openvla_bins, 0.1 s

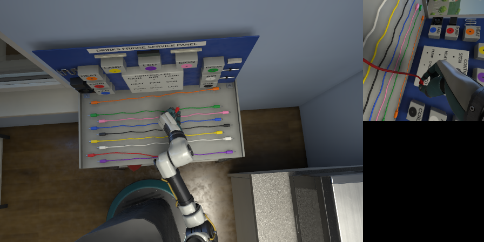R -23 -32 1172, 38 -56 74, -88 -45 11, 0, tips 13 37 124, 16 59 126, 6 45 63, -10 43 56, -22 42 51. Base. Camera 1270, 0 -18 -98

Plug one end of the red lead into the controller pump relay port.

107 122 134 129 124 110 0 128 128 128 128 128 128 128 128 128 128 128 128 128 128 128 128 128 128
